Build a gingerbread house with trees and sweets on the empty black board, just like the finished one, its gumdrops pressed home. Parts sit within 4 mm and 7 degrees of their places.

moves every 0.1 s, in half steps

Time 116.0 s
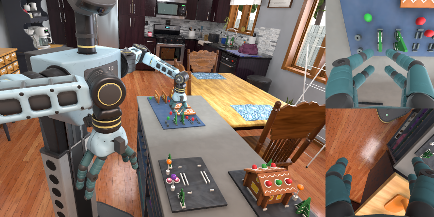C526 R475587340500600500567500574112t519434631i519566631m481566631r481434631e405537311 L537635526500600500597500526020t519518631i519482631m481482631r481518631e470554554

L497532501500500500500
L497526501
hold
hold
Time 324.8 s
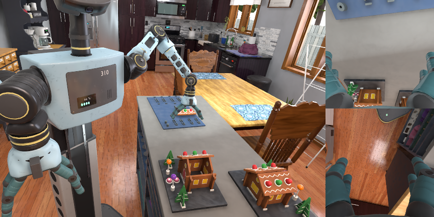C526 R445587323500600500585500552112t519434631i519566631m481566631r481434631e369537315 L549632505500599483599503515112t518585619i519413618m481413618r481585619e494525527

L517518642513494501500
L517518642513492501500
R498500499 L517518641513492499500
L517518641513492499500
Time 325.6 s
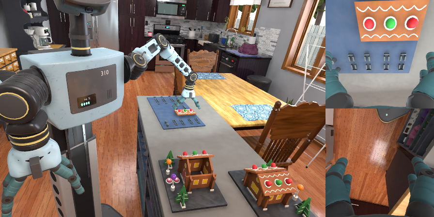C526 R445587323500600500585500552112t519434631i519566631m481566631r481434631e369537315 L554638552499600495597502523112t518585619i519413618m481413618r481585619e499538529

L513522601509494500500
L510526568507496499500
L506526537507498499500
L503520514
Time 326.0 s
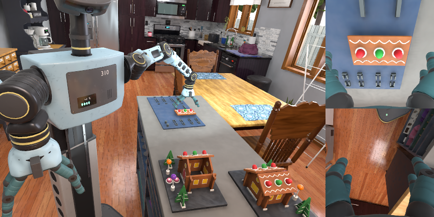C526 R445587323500600500585500552112t519434631i519566631m481566631r481434631e369537315 L556642566499600498597501526112t518585619i519413618m481413618r481585619e505546528

hold
hold
hold
hold
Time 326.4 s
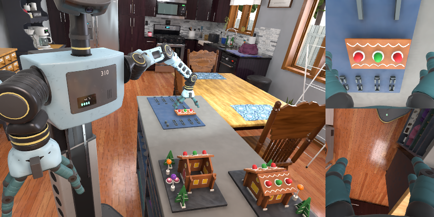C526 R445587323500600500585500552112t519434631i519566631m481566631r481434631e369537315 L556644567499600500597501526112t518585619i519413618m481413618r481585619e506547528

hold
hold
L497500497
L498500495
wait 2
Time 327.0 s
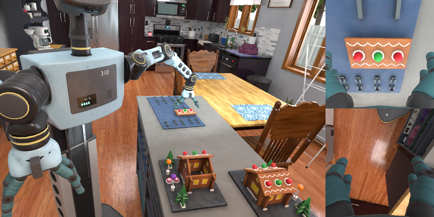C526 R445587323500600500585500552112t519434631i519566631m481566631r481434631e369537315 L556644566500600500597501526112t518585619i519413618m481413618r481585619e506547528

hold
L494514499
L490530498
L493542497
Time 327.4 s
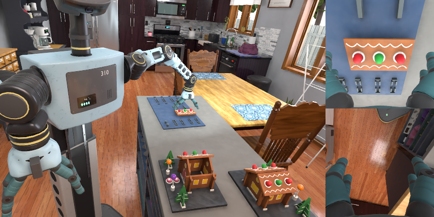C526 R445587323500600500585500552112t519434631i519566631m481566631r481434631e369537315 L556647566499600500597501526112t518585619i519413618m481413618r481585619e506548528

L494546498
L498540499
L498532499
hold
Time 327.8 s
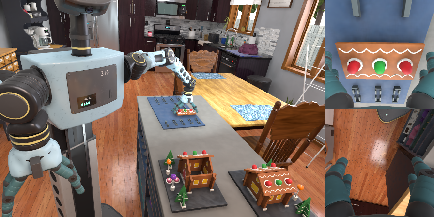C526 R445587323500600500585500552112t519434631i519566631m481566631r481434631e369537315 L556654566499600499597501526112t518585619i519413618m481413618r481585619e510552526

L498508499
hold
Lt500495503i500505503m500505503r500495503
hold
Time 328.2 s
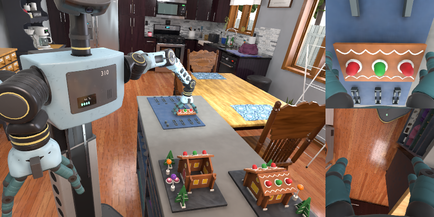C526 R445587323500600500585500552112t519434631i519566631m481566631r481434631e369537315 L556654566500600500597501526112t518583621i519415620m481415620r481583620e510553525

Lt500495503i500505502m500505502r500495503
Lt500495503i500504502m500504502r500495503
Lt500495504i500505503m500505503r500496503
Lt500499500i500505504m500505504r500495504
Lt500499500i500501500m500501500r500499500
Lt500494503i500508504m500508504r500491504
